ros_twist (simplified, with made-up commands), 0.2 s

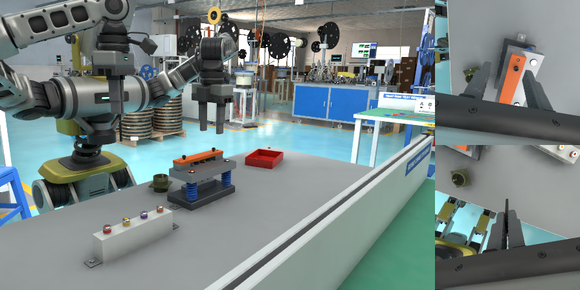R 391 -160 1045, 0 0 -100, 58 -81 0, 5. L 435 102 973, 0 0 -100, 100 0 0, 50. Base. Camera 1033 -564 1143, -63 74 -24, 75 66 2

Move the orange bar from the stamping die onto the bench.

right_twist: {linear: {x: -0.053, y: -0.208, z: 0.018}, angular: {x: 0.03, y: -0.02, z: -0.23}}
right_gripper: {position: 0.000}
left_twist: {linear: {x: 0.063, y: -0.202, z: -0.047}, angular: {x: 0.00, y: 0.00, z: 0.00}}
left_gripper: {position: 0.050}
cmd_vel: {linear: {x: 0.000, y: 0.000}, angular: {z: 0.00}}
